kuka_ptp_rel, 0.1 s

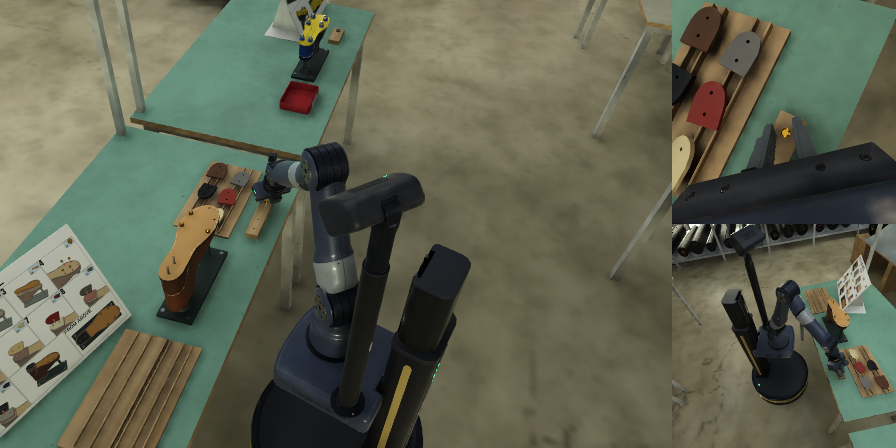R joints 35 28 99 0 24 0, 476 -287 38, 40 -28 -88, -56 -83 0, 25. Torso joints 369. Base. Camera -262 831 1318, 28 -64 -72, -88 -48 8

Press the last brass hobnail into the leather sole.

PTP_REL {A1 -0.07, A2 0.08, A3 -0.03, A4 -0.08, A5 -0.05, A6 0.13}
